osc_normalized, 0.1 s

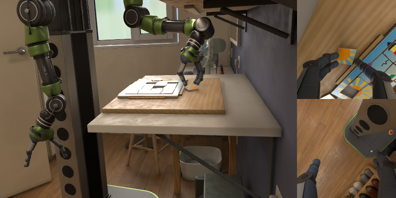R -104 -266 669, -8 11 -99, 67 74 3, 126, tips 0 -75 146, 12 74 147, -12 74 147. L 415 104 917, 0 0 -100, -77 -64 0, 37, tips 0 27 146, 12 -26 146, -12 -26 146. Base. Camera 668 -1126 1166, -34 91 -25, 94 33 -5

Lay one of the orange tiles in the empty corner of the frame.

[0.000, 0.000, 0.000, 0.000, 0.000, 0.000, -1.00, 0.000, 0.000, 0.000, 0.000, 0.000, 0.000, 0.000, 0.000, 0.000, 0.000, 0.000, 0.000, 0.000, 0.000, 0.000, 0.41, 0.000, 0.000, 0.000, 0.000, 0.000, 0.000, 0.000, 0.000, 0.000, 0.000, 0.000, 0.000]
